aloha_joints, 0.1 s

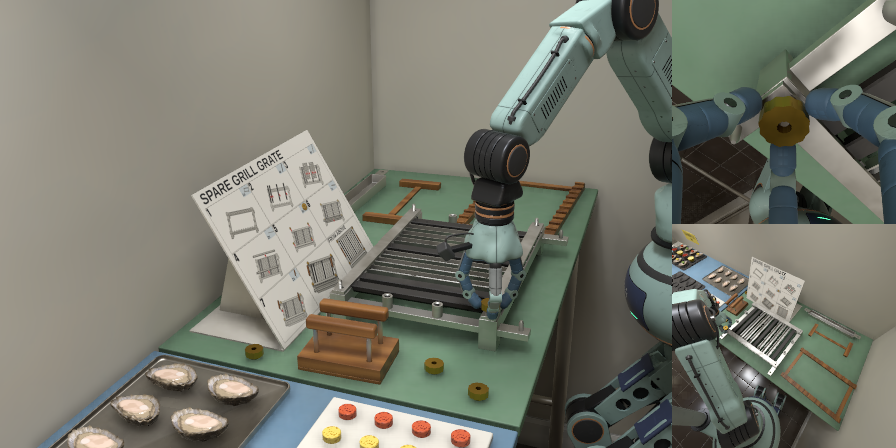R joints -45 26 95 -9 52 136, 356 359 80, 0 -1 -100, 6 -100 1, 31, tips 0 -24 146, 20 12 146, -21 11 146. Torso joints 230. Base. Camera 424 1449 664, 15 -91 -38, -99 -15 -4
[-0.777, 0.458, 1.660, -0.157, 0.914, 2.379, 0.22, 0.000, -0.024, 0.146, 0.020, 0.012, 0.146, -0.021, 0.011, 0.146, 0.230, 0.000, 0.000, 0.000]

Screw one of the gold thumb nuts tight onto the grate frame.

[-0.775, 0.456, 1.660, -0.149, 0.915, 1.891, 0.23, 0.000, -0.025, 0.146, 0.022, 0.012, 0.146, -0.021, 0.012, 0.146, 0.230, 0.000, 0.000, 0.000]
